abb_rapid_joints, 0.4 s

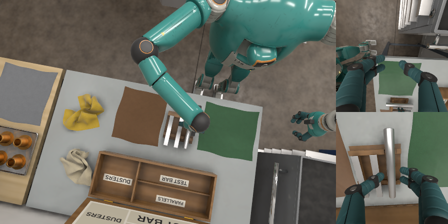R joints 97 63 -86 100 97 -77 -32, 480 -201 927, -1 0 -100, 2 100 0, 34, tips 0 -26 145, 12 25 147, -12 25 146. L joints 106 77 -81 118 -74 85 64, 403 217 1029, 1 0 -100, 100 0 1, 30, tips 0 24 146, 12 -23 147, -12 -23 147. Torso joints 470. Base. Camera 577 -295 1804, -16 -3 -99, -20 98 0
T_ROB_R: MoveAbsJ [97.1,63.1,-86.5,100.4,96.8,-77.1,-32.0], vmax, fine, tool0;
T_ROB_R: g_MoveTo 33.6;
T_ROB_R: Set_thumb [0.0,-25.9,145.1];
T_ROB_R: Set_index [11.5,24.9,146.7];
T_ROB_R: Set_middle [-11.5,24.6,146.4];
T_ROB_L: MoveAbsJ [106.3,76.9,-81.3,118.4,-74.1,85.1,63.7], vmax, fine, tool0;
T_ROB_L: g_MoveTo 29.9;
T_ROB_L: Set_thumb [0.0,24.0,145.8];
T_ROB_L: Set_index [11.5,-23.2,147.0];
T_ROB_L: Set_middle [-11.5,-22.8,146.9];
Set_torso [469.7];
Set_base [0.0,0.0,0.0];

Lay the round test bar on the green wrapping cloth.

T_ROB_R: MoveAbsJ [96.6,63.0,-86.6,100.2,96.4,-76.8,-32.2], vmax, fine, tool0;
T_ROB_R: g_MoveTo 33.7;
T_ROB_R: Set_thumb [0.0,-26.0,145.1];
T_ROB_R: Set_index [11.5,25.0,146.6];
T_ROB_R: Set_middle [-11.5,24.5,146.3];
T_ROB_L: g_MoveTo 30.1;
T_ROB_L: Set_thumb [0.0,24.0,145.9];
T_ROB_L: Set_index [11.5,-22.7,147.3];
T_ROB_L: Set_middle [-11.5,-22.7,146.9];
